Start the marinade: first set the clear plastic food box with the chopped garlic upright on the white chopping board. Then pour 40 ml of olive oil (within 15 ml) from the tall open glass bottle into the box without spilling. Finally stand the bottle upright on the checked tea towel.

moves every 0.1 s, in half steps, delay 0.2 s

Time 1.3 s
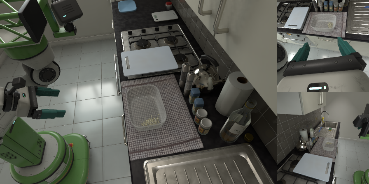C549 R426620346570562536545501411094e340654324

hold
R507500497
R519500494500502500492
R538502488503506501500
R558502483503508501492
R577506477504510500500
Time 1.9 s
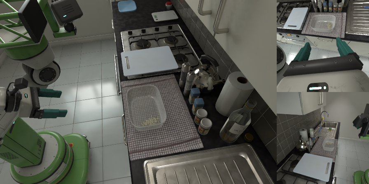C549 R430621344570562535544502410086e342653322

R594512476504510500492
R603522481504512500500e556482457
R605530487504514500493e556486462
R602538495504514500500
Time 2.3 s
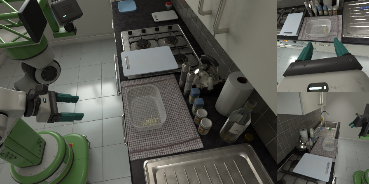C549 R449623340572562532537505407070e353649312

R600544502504512500494
R597552510504512500500
R591558516503512501496
R587564522503512501500
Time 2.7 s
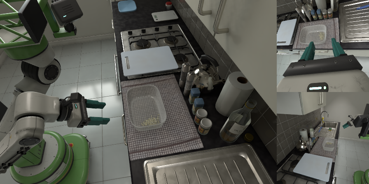C549 R471633340574561528529509405057e366650306

R582566526504512500500
R578570532504510500500
R571574536503510501500
R562570535503508501500
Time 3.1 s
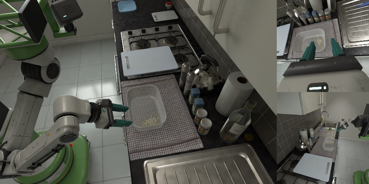C549 R489647345575561524521512403053e380655305

R552560531502508499500
R540546523502506499500
R528530516502504499500
R515516509
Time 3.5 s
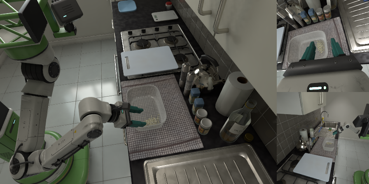C549 R500660351576561521516513402053e389663308

R504506505
hold
R500500500
R500500500500500500496
R502508499
R503518501500502500490
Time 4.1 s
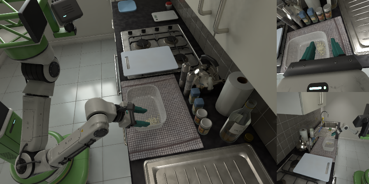C549 R502662352577561521515514402053e391665309

R507534501
R512550504500500500491
R516558502
R514558503500500500497
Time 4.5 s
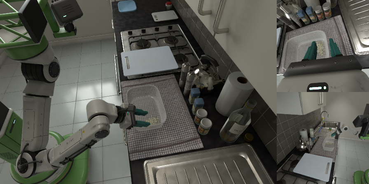C549 R503668353577561520514514402039e390669312

R512550502
R508536503
R503522503
hold
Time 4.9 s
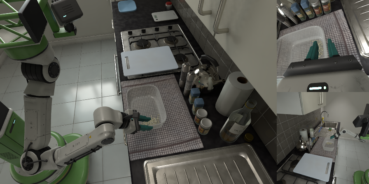C549 R506679353577561520515514402033e388674316

R500500500
R500498500500500500467
hold
R500500500
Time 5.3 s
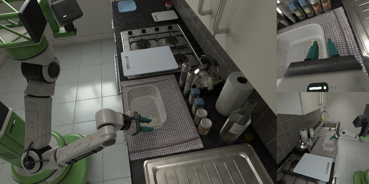C549 R507681353577561520515514402033e388674316

hold
hold
hold
hold
hold
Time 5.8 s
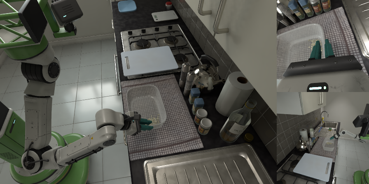C549 R507681353577561520515514402009e388674316

hold
hold
hold
R500496500
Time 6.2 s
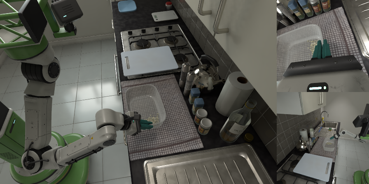C549 R507681353577561520514514402007e388674316

R501486502
R500472504501502502500
R499450509503502501500
R501434517504502500500
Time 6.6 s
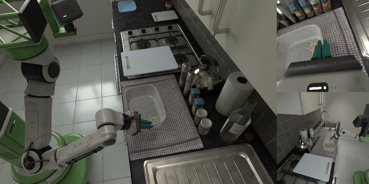C549 R507679353577561520514514402007e390673315

R505426537504504500500
R510428561
R517448582502504499500
R520472596
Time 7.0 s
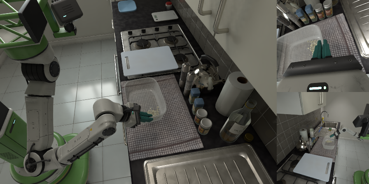C549 R508666359577561519512516402007e402667310

R521488602
R521496604502500499500
R521498604
R522500606504500500500
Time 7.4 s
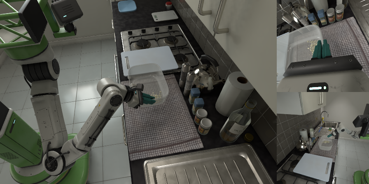C549 R512660379577561518510516402007e424666314

R521498604
R521498604
R519498605502502499500
R521500604
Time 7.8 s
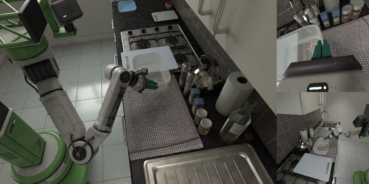C549 R517660402577561518510518402007e446665326

R525500602
R528502599
R533506595
R539508588502500499500e552478569
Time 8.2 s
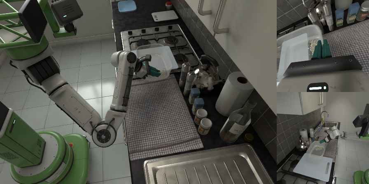C549 R523661424578561518508518402007e463663343

R545512583e553456556
R549514577e546458553
R551514565
R547514556
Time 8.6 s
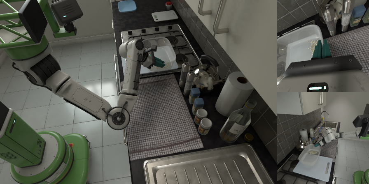C549 R532663443578560517508518402007e475656357

R536510539e519478531
R525508524e518468512
Re511476500
R503500501
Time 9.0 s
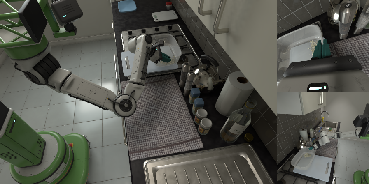C549 R541666453578560517508518402007e479651364

hold
R500498500
hold
R500500500
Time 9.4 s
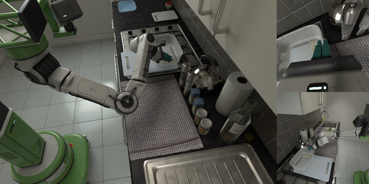C549 R542666454578560518508518402007e480650364

R499504498
R499508498
R497510499503500501500
R498510501
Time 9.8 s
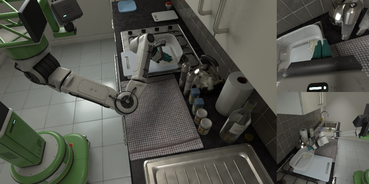C549 R542667454578560518508518402007e479651364

R498510501
R499510498
R497510499
R497510499
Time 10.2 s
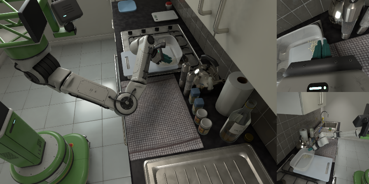C549 R541669454577561518508519402007e479652363

R500498500
R500498500
hold
hold
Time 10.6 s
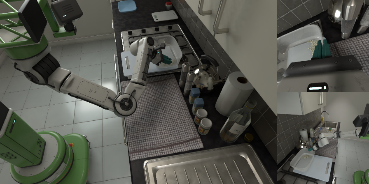C549 R541670454577561518508519402007e478652363

hold
hold
R500498500502500499531
R498498501500500500500
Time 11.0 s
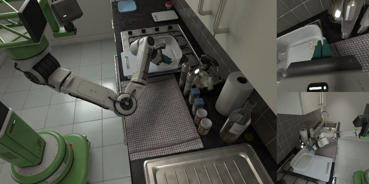C549 R541670454577561518508519402007e478652363

R498500501
hold
hold
hold
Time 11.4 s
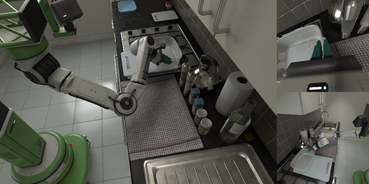C549 R541670454577561518508518402019e478652364

hold
hold
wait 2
R495486498
R490470498
